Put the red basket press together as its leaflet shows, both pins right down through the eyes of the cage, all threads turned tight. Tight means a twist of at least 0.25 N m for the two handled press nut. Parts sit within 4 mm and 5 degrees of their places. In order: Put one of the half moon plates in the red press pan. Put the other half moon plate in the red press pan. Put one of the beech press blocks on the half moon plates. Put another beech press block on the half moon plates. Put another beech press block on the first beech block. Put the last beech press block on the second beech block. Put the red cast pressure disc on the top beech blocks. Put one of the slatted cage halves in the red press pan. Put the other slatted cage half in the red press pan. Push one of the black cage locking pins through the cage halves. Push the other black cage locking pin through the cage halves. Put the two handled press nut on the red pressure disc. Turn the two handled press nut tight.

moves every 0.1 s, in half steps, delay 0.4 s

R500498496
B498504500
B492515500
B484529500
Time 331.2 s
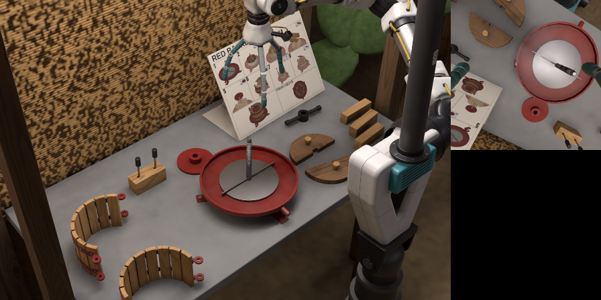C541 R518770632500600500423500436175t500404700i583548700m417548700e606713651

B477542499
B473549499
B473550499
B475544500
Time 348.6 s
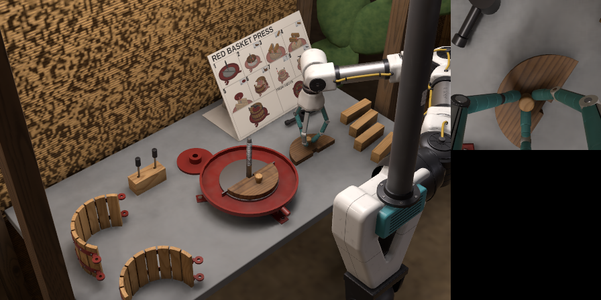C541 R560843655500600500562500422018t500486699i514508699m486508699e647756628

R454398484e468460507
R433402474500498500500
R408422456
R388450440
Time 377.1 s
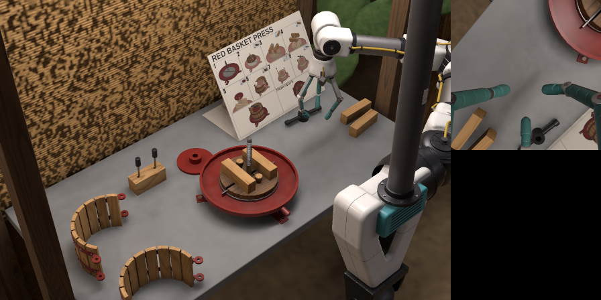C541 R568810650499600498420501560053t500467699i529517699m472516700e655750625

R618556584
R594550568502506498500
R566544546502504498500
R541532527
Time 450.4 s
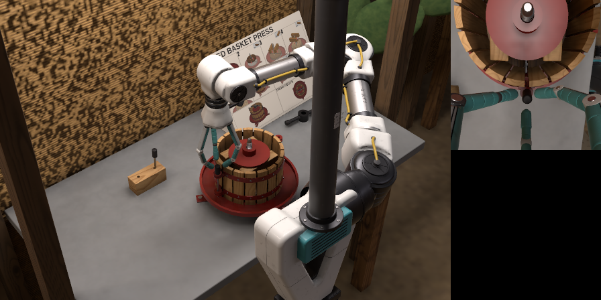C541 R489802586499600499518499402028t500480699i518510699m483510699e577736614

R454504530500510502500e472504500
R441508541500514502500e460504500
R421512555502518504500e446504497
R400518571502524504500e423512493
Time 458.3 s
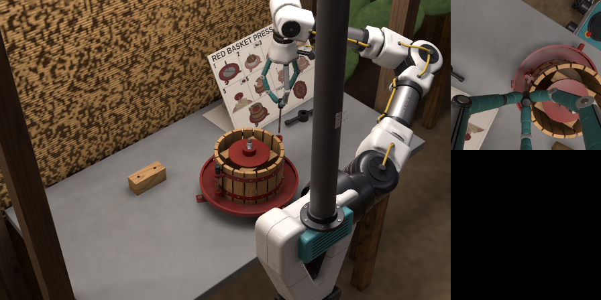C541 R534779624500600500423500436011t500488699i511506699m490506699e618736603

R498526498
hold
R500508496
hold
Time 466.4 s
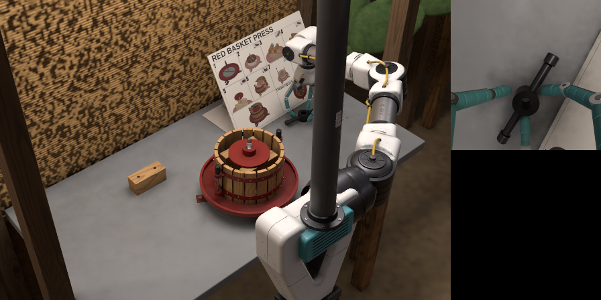C541 R561846693500600500443500582049t500469700i527515700m473515699e604757612

Rt500518494i479487492m522487492
Rt500528489i467480484m534480484
Rm533480485
R499484494t500525491i469482486m532479485
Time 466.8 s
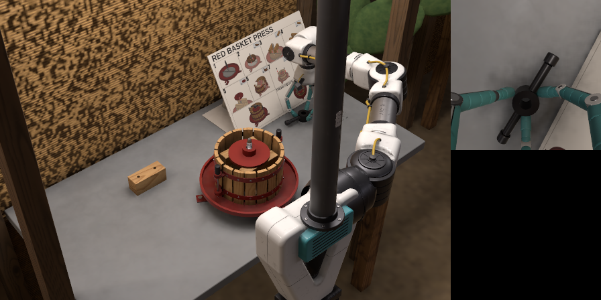C541 R561846693500600500443500582036t500476700i521512700m479512700e604757612

R495466488500496498500t500525491i467481485m533477484
R486444473500490500500t500518494i476486490m525482489
R471426450500482500500t500520494i473485489m527481488
R457412427500474500500t500523492i470483487m531479486
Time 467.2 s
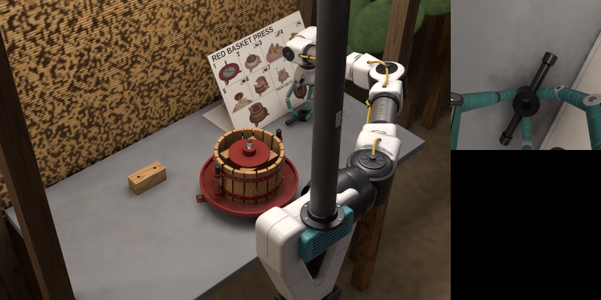C541 R561846693500600500443500582030t500479698i518511699m482513699e604757612

R446402408500466500500t500527490i465480483m535476482e539466485
R439396397500460500500i466480484
R436394393500456500500i466481484m535476483
R436392391498454500500
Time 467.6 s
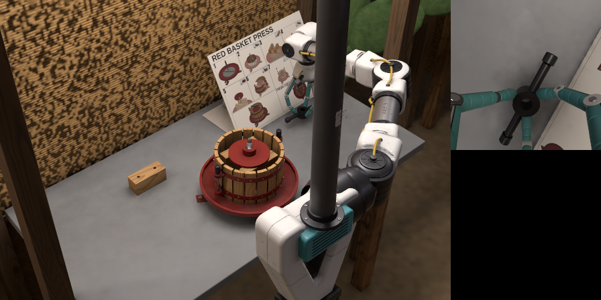C541 R559840690500600500439500579030t500479698i518511699m481512699e607754610

R434394391498454498500
R434396389498454498500
R434402387498454498500e496466496
R433408381498452500500
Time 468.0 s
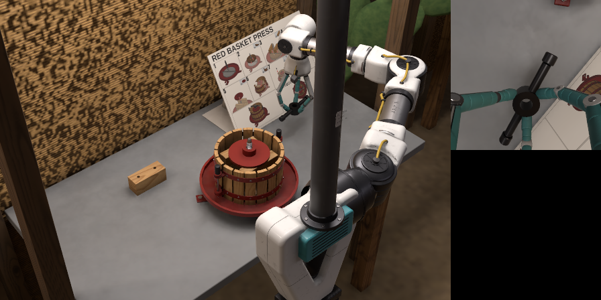C541 R550824674500600501424499565030t500479698i518511699m482512699e615749607

R433416377498452500500
R430428372498452500500
R430438368498452500500t500526491i466482484m534475482
R428446364498452500500e468468507
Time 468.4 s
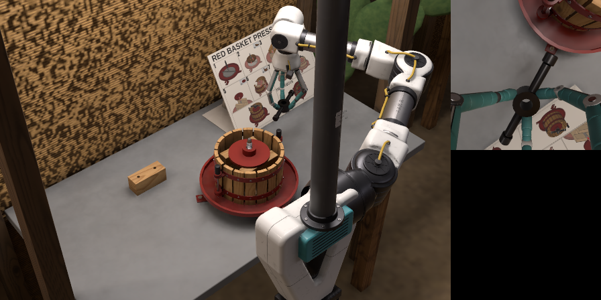C541 R539807656501600501409500542030t500479698i518511699m481512699e616745606

R429450362498452500500
R432456367498454500500
R439462379498458500500
R451476402498468500500
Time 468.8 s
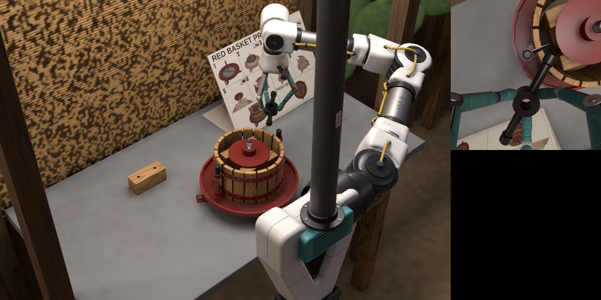C541 R528795636500600501401500516030t500479698i518511699m481512699e613739607

R466492429498478500500
R480502456498486500500
hold
hold
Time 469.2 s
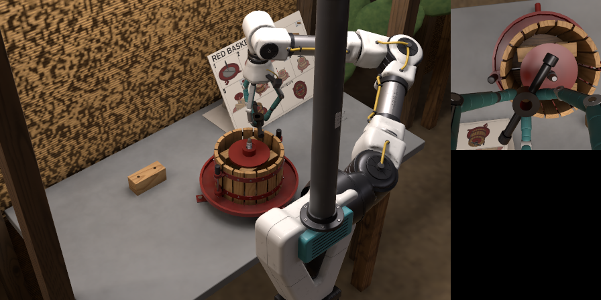C541 R517788614500600501401501489030t500479698i517511698m481512699e606734608

hold
R500496496
hold
R500500496
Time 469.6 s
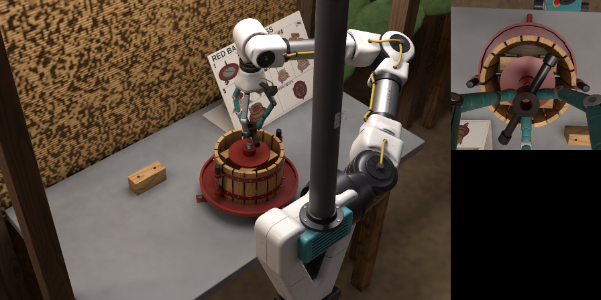C541 R512788605500600500402501478030t500479698i517511698m481512699e602732609

R499514494502500502500
R499530492504500504500e516514499
R499540492504500504500e520516498
R501538494504504504500
R500526496502524502500
R500510496502550500500
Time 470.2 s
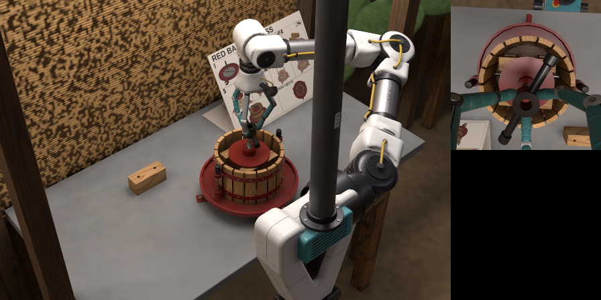C541 R512789605500600500402500478030t500479698i517511698m481512699e602733609

R498500496500586500500
R498500496500614500500m535474482e498490498
R498500496500632500500
R498500496500640500500
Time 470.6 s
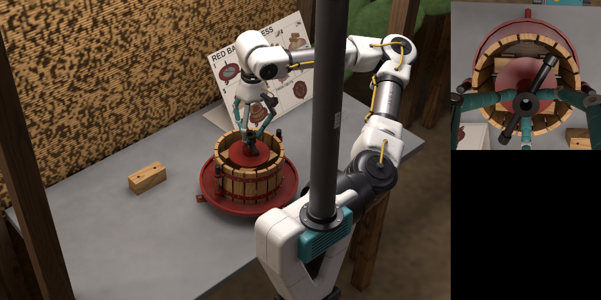C541 R512795604498600502402499482030t500479698i517511698m481512699e604735609

R498500498500644500500e498484496
R498500498500644500500
R498500498500644500500
R500500498500644500500
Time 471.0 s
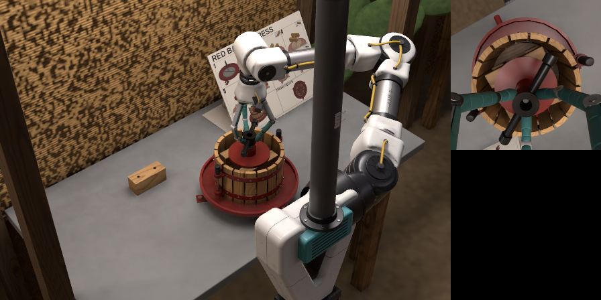C541 R512796604500600503407499538030t500479698i517511698m481512699e603733609

R500500500500644500500e504488496
R500500500502640500500i466483485m535474481
R500500498502626500500
R502500498502604500500
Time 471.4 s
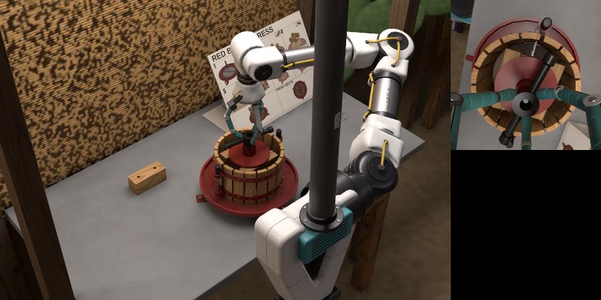C541 R512796604502600502465499594030t500479698i517511698m481512699e601730609

R502500498500568500500
hold
hold
hold
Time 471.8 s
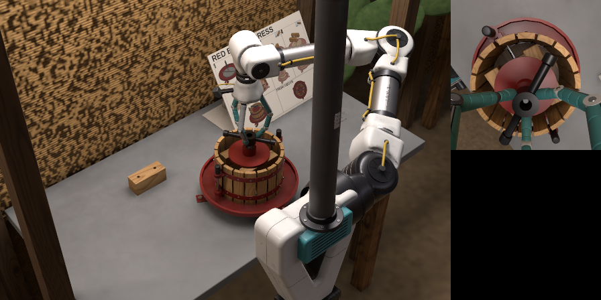C541 R511796605503600500543498590030t500479698i517511698m481512699e601728608

hold
R502502496t500520494i473488490m527479487
Rt500507498i491496497m510493497
Rt500499500i501500500m499500500
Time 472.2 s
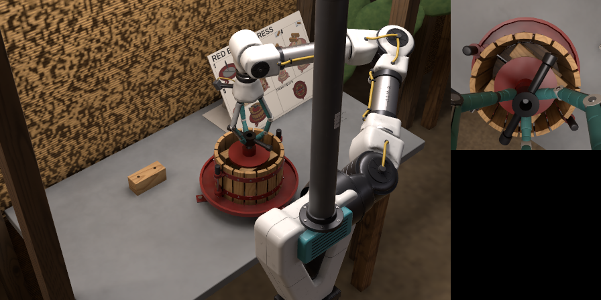C541 R511796605503600499568498574030t500479698i517510698m481512699e601727608

Rt500499500i501501500m499501500
Rt500499500i501501500m498501500
Rt500499500i501501500
Rt500498500i502501500m498501500
hold
R500494498
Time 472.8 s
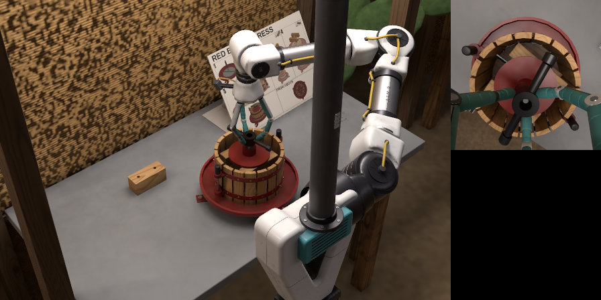C541 R512796605503600499568498573035t500476698i520512699m480513699e601727608

R498486498i502501500m499500500e504490496
R497476494t500499500m498500500
R498468482t500498501i502501501
R498466472
R500474474
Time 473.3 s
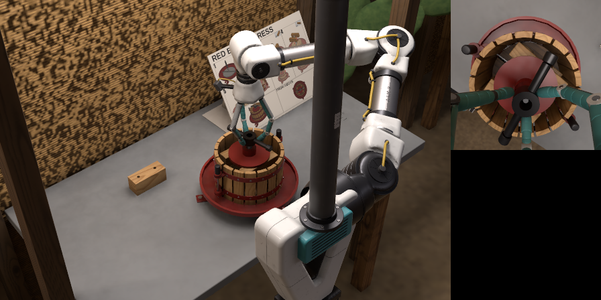C541 R512796605503600499568498574039t500474699i522513699m478514699e601727608

hold
R499492492
hold
hold
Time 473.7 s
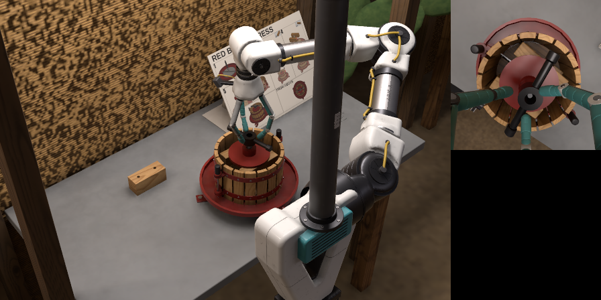C541 R512792602503600500567498574044t500472699i524514700m476514699e601724607

R498498476500500502500t500506500i495497500m504497500
R498498458500500504500t500511500i490494500m509495500
R499498440502500504500t500512500i489494500m510494500
R493500442502500504500t500511500i490494500m510494500
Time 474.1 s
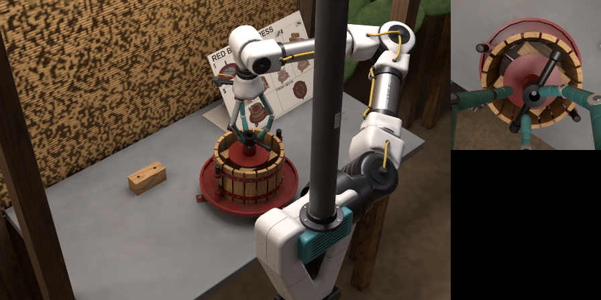C541 R512791601503600499567498574043t500472699i524514700m476514699e600724607

R463512469t500505500i495497500m504498500
R434526508t500503500i497498500m504498500
R424532553t500503499i496497498m504498499
R435528586t500508497i491494496m509495497e459516516
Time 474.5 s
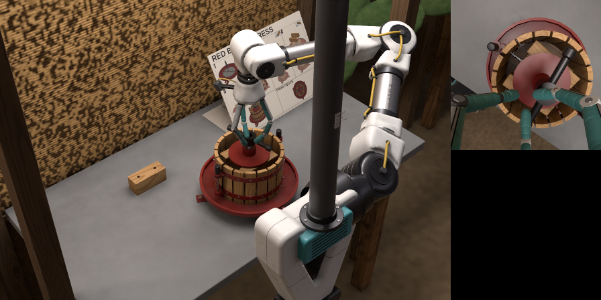C541 R511791595501600500568499574021t500484700i514508700m485509699e601723606

R479518608500500502500t500501500i499499500m500499500
R526508612t500497501i503502501
R574502592i505503502
R610500559m499502501
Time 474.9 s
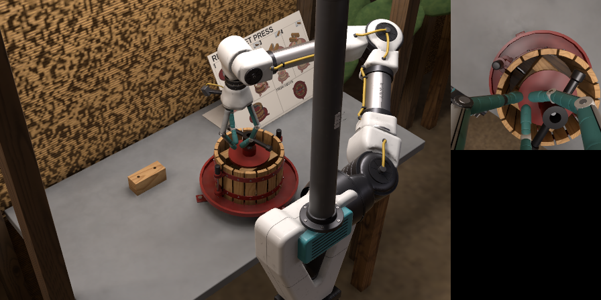C541 R502795597501600500567499574008t500490699i508505699m491506699e593723608

R623502503m499506502
R614500452e613528466
R576498405m498503501
R533500379
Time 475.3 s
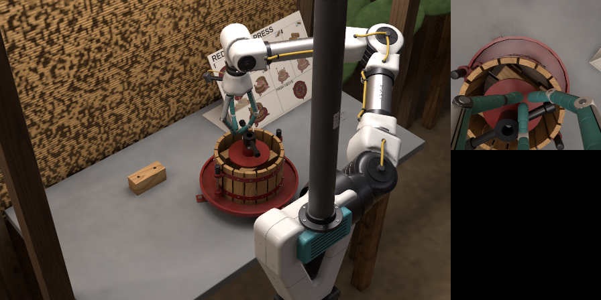C541 R506796615500600500568500574008t500489699i509505699m491502698e595727609

R475500376m499500500
R429498396
R390500439t500498501m500498500e392456526
R377500489
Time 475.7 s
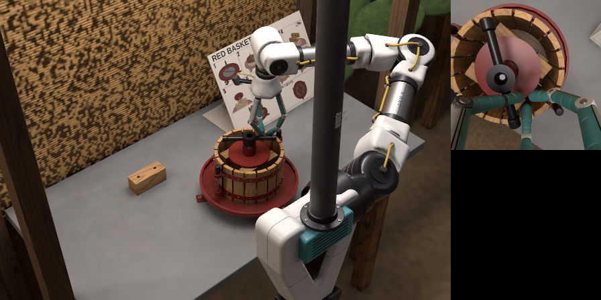C541 R523797608499600501568500574010t500490699i510506699m490507700e614732605

R387502544
R415502588
R470500613i504500501
R523500618t500501500e530522501
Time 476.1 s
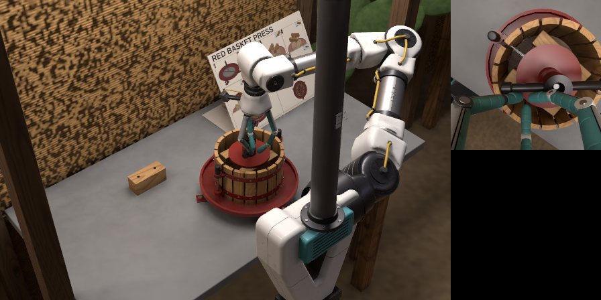C541 R512797593500600501567499574010t500489699i507507699m489506700e604726606

R575500596
R610500559i503502502
R623500503i499501500m499506501
R614500452
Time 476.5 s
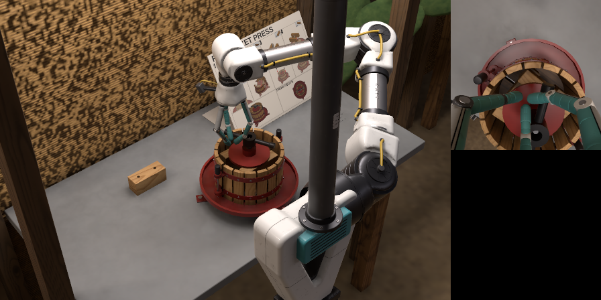C541 R499797606501600500567500574009t500488700i508505699m490505700e590725609

R576498405m498503501
R533500379
R475500378t500498500m499500500e478474502
R429500396t500498500m500499500
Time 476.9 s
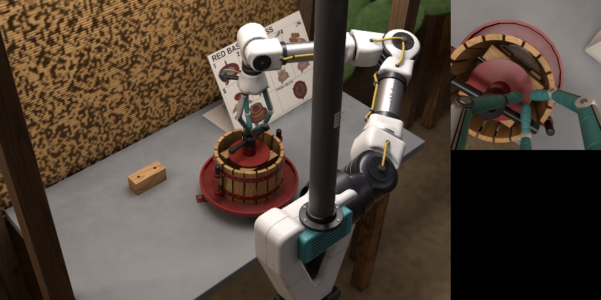C541 R516798616500600500568500574010t500489700i511506700m492505699e605730607

R390500441
R376500487t500498501m500499500
R387500544t500499500i504499501
R415500586i506497502e435504516
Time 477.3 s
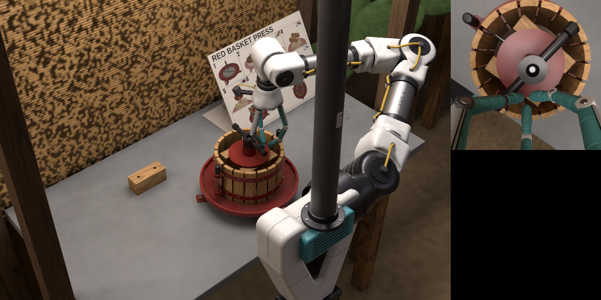C541 R521798598499600501567500574010t500490699i510506700m490507700e614731605

R470502613t500501500i504499501e489514507
R523500618
R575500596i505500501
R608502561i503502501
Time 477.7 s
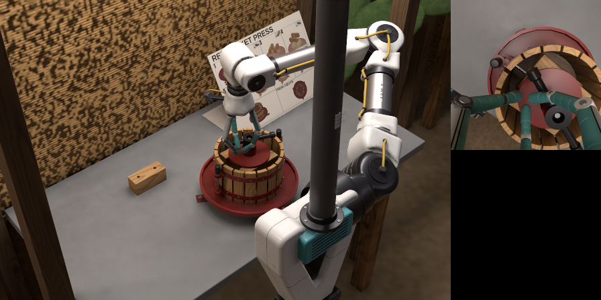C541 R502798596501600500567499574010t500488700i508505699m490506700e594724608

R623502505i500501500m499505501
R614500454i498501500m498504501
R581498419e584518470
R546498406
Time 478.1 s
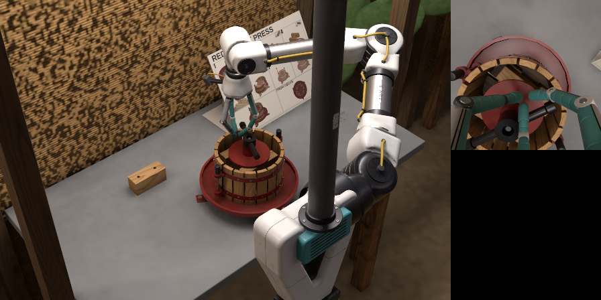C541 R506799615500600500568500574009t500489700i512505700m491502699e595727609

R512498415m499500500
R494498430t500498500m500499500
R490498457
hold
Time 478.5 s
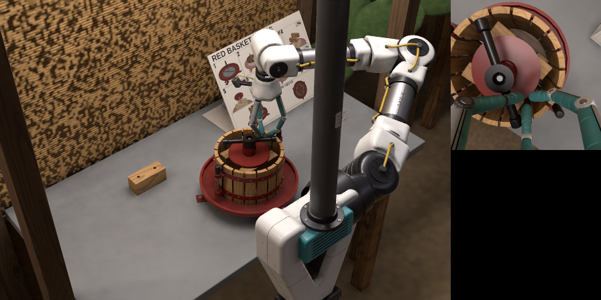C541 R524799609499600500568500574010t500490700i510506700m490507700e614733605

hold
R500498496
Rt500498500
hold
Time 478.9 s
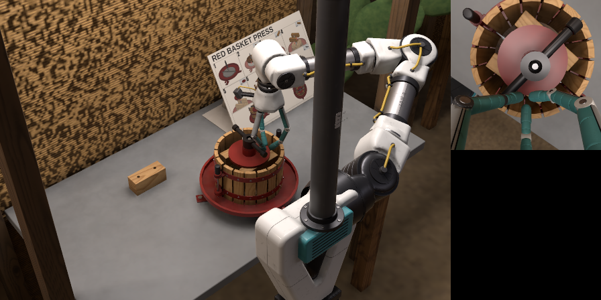C541 R524799599500600501567500574010t500489699i510506700m490506700e615731604

hold
hold
R486498481
R469498465
R432498456t500499501
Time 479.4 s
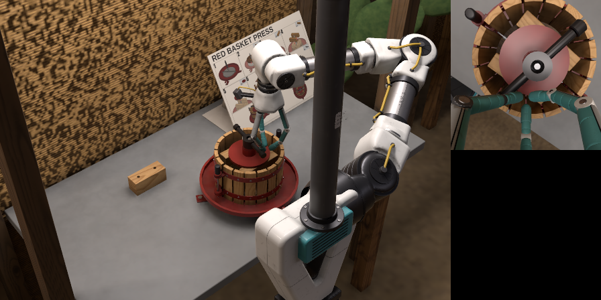C541 R524799598500600500567500574011t500488699i510506700m490506700e615731604

R400498463
R383500498e390468524
R387500538e403478519
R417502582i505498501
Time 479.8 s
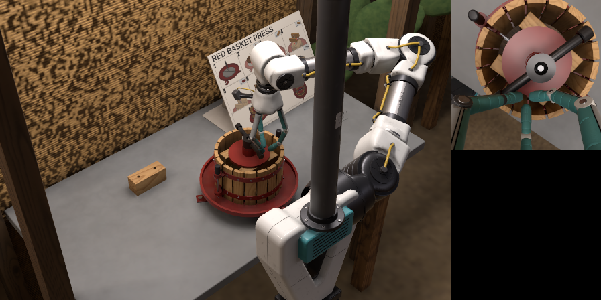C541 R522799596500600500568500574011t500488699i510506700m490506700e613730605

R460502610t500501500i504500501
R516500615
R563500603i505501501
R602500563
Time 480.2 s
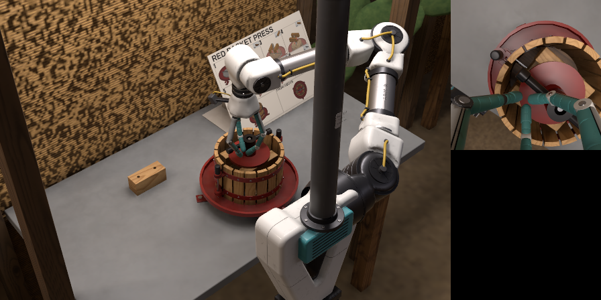C541 R505799595500600500567499574010t500488700i507506699m490506700e595724608

R620500521i500501500
R615500464i498500500m498503501e614530468
R591498420m498502501e592520468
R546500387m497504501e546504480
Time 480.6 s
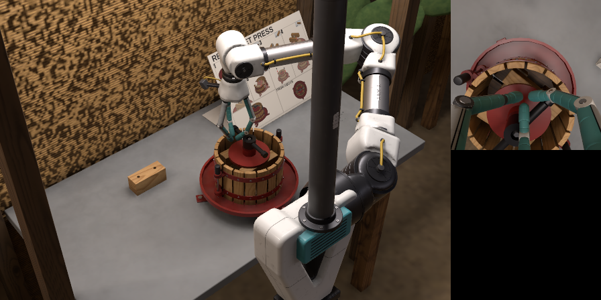C541 R503800612500600499567500574009t500489700i511505700m491501699e595728609

R497500376m497502501e502486496
R444498391m500499500e445464513
R406500418t500498500
R385500468
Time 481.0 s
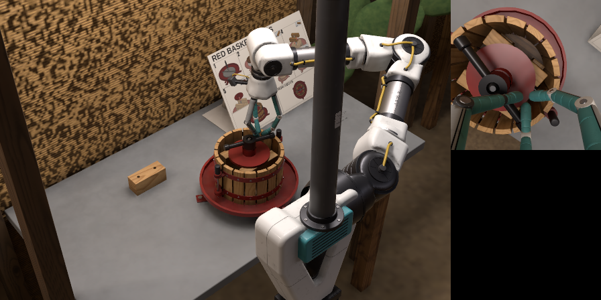C541 R522800612499600500568500574009t500489700i510506700m492506699e613733605

R381500515
R404500567i504498500
R439502600i505499501
R492500617e508520505
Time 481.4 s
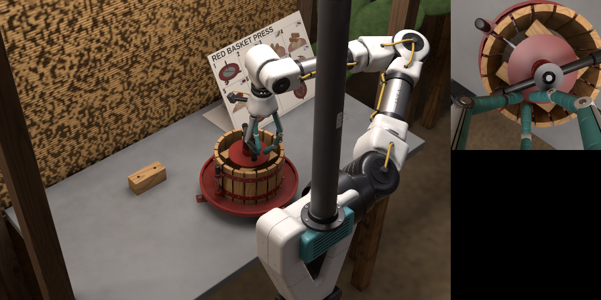C541 R517800594500600501567499574009t500489700i507508699m490506700e607728606

R542502611i504501501e548524498
R587500581i505501501
R616500540i501501500
R621500485i499501500m498505501
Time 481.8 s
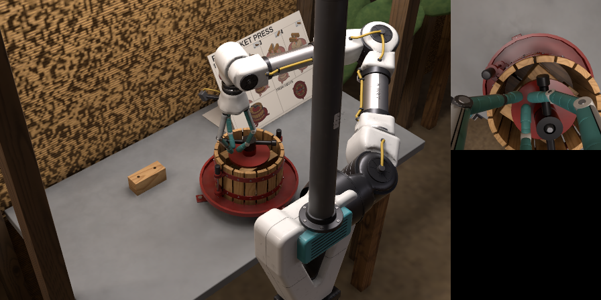C541 R500800601501600500567500574009t500488699i508504699m490506700e591726609

R605500438i498500500
R563500398i498500500m497503501
R521500380e525496488
R480498387t500499500m499500500e482476502
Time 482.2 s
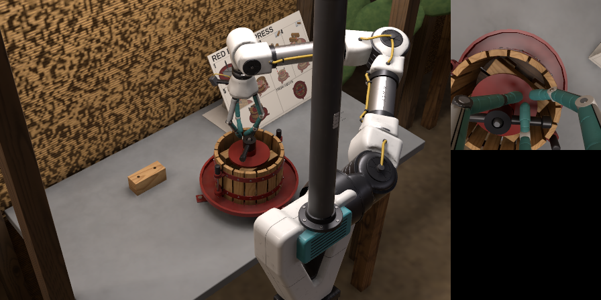C541 R510801616500600500568500574010t500488699i512505700m492504699e602730608

R454498410m500499500
R443498441m501498500
R444498463t500499501
R452498480
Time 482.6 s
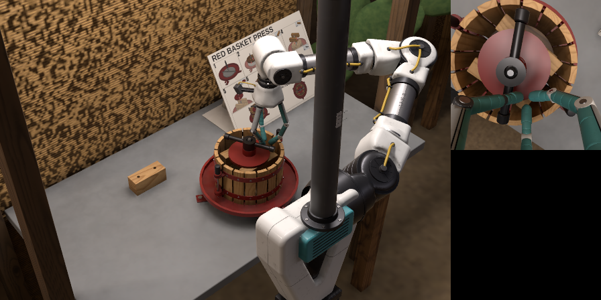C541 R524801604499600501567500574011t500489699i510506700m489507700e615733604

R461498489t500496502
R473498492t500493502
Rt500491503i503497500
Rt500489503i505496500
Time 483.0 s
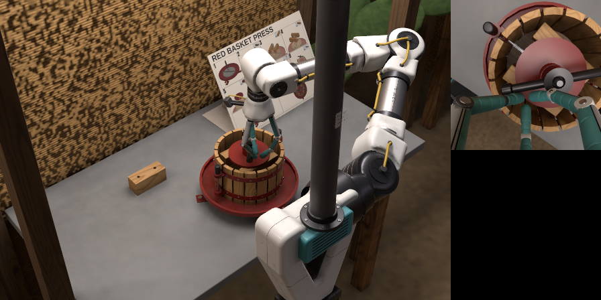C541 R516801592500600501567499574008t500491698i510506700m490506700e606728606

Rt500487504i506495501
Rt500486504i508495501
Rt500485504i509494502
R499498494t500479504i513496502m496502500
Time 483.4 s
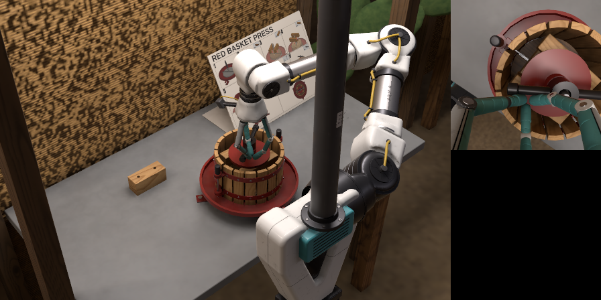C541 R512801591500600500568499574005t500495698i505509699m490506700e601726608

R514498495t500471503i520499501m492505499
R522484496t500464502i528504501m487507499
R518456496t500467500i534510501m485509500
R516422501t500476499i534514500m485509501
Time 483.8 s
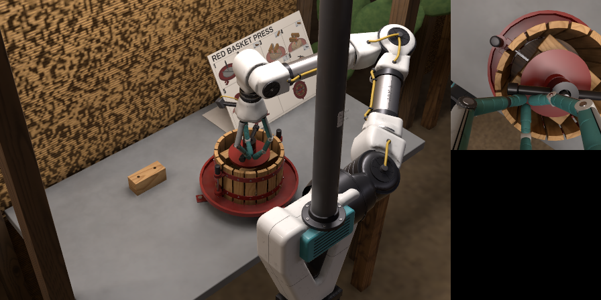C541 R512801592500600500568500574005t500495698i505508698m490506700e601726608

R522388500t500493499i534515498m485509500e534468475
R538370495i516512499m487507500e542464470
R547368492t500504500i496504501e545466468
R549388492i487499502m496502500
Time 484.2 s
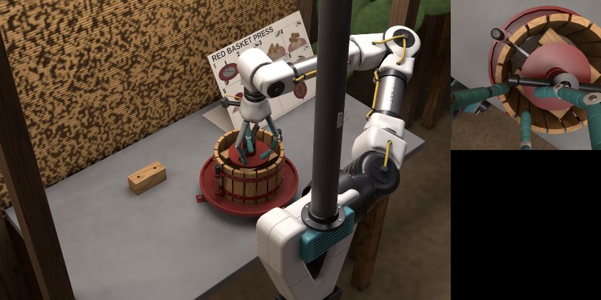C541 R515799591500600500568500574049t500459700i524511698m478513699e604727607

R542418494i488498501
R528448496
R514472495
hold
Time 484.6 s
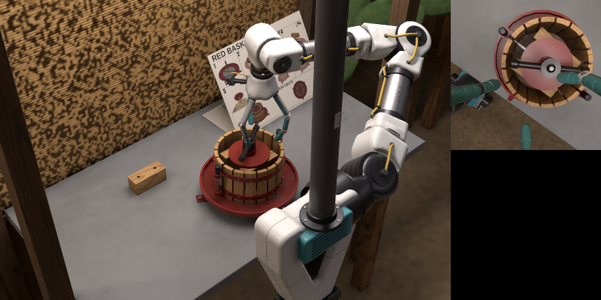C541 R520780591499600501568500574088t500452699i552526698m461522700e610721602

hold
hold
hold
hold
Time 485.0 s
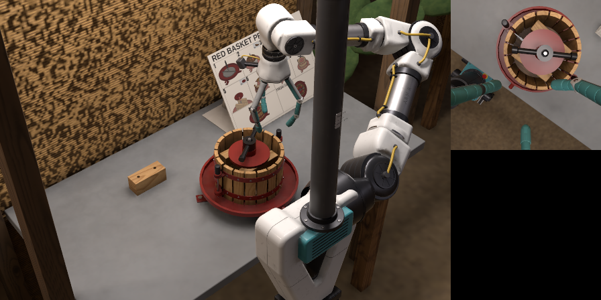C541 R526769590499600500567500574080t500454699i541524699m460523700e614719600

hold
R500500498
hold
hold
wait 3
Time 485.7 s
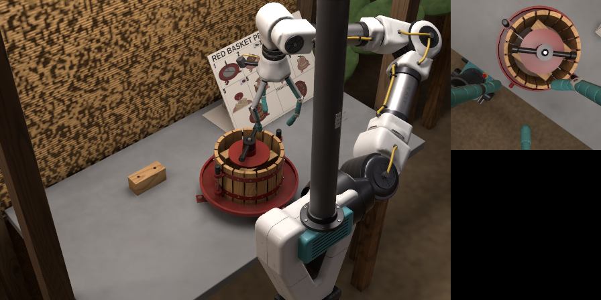C541 R526769590500600500567500574080t500454699i541524699m460523700e613718600

hold
hold
hold
hold
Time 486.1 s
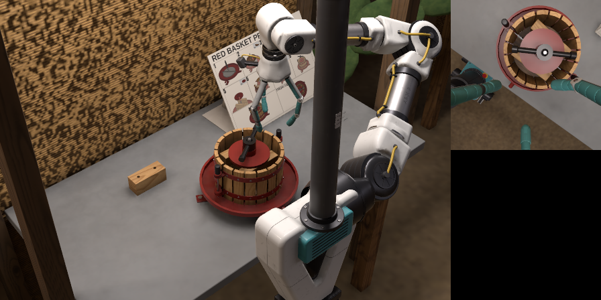C541 R526769591500600500567500574080t500454699i541524699m460523700e613718600

hold
hold
hold
